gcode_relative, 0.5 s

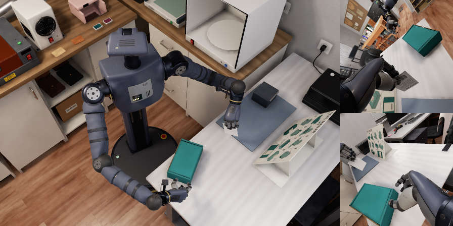R 557 8 930, -67 50 -55, 68 72 -17, 27, tips 15 17 125, 15 76 125, 6 43 74, -10 40 66, -21 39 60. L 409 373 988, 19 9 -98, -59 80 -4, 0, tips 15 -42 124, 20 -53 125, 4 -53 125, -13 -49 122, -28 -51 110. Base. Camera 1079 -300 2418, -51 24 -82, 45 89 -1

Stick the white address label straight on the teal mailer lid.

T1 G91 G1 X0.0 Y0.0 Z0.0 A0.0 B0.0 C0.0 S27.7
T2 G91 G1 X7.9 Y-73.0 Z-3.8 A1.5 B1.0 C-19.3 S0.0
